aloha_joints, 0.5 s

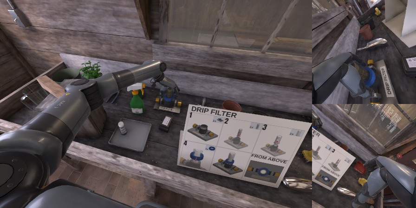R joints -26 63 62 132 85 -95 12, 361 -487 362, 0 0 -100, 100 0 0, 96, tips 17 -13 122, 29 106 123, 6 107 125, -18 107 121. L joints 65 37 -62 60 101 -55 -44, 700 104 90, 0 -1 -100, -37 93 -1, 72, tips 16 -2 124, 28 -91 125, 6 -91 125, -17 -91 121. Torso joints 735. Base. Head 16 47. Camera 126 22 630, 66 19 -73, 28 -96 0
[1.142, 0.650, -1.089, 1.048, 1.756, -0.954, -0.774, 0.75, 0.016, -0.002, 0.124, 0.028, -0.091, 0.125, 0.006, -0.091, 0.125, -0.017, -0.091, 0.121, -0.456, 1.091, 1.087, 2.301, 1.478, -1.659, 0.217, 1.00, 0.017, -0.013, 0.122, 0.029, 0.106, 0.123, 0.006, 0.107, 0.125, -0.018, 0.107, 0.121, 0.735, 0.000, 0.000, 0.000, 0.279, 0.820]

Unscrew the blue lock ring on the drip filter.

[1.141, 0.651, -1.090, 1.051, 1.754, -0.953, -0.769, 0.48, 0.016, -0.016, 0.124, 0.026, -0.076, 0.125, 0.006, -0.077, 0.125, -0.015, -0.077, 0.121, -0.456, 1.091, 1.087, 2.301, 1.478, -1.659, 0.217, 1.00, 0.017, -0.013, 0.122, 0.029, 0.106, 0.124, 0.006, 0.107, 0.125, -0.018, 0.107, 0.121, 0.735, 0.000, 0.000, 0.000, 0.279, 0.820]
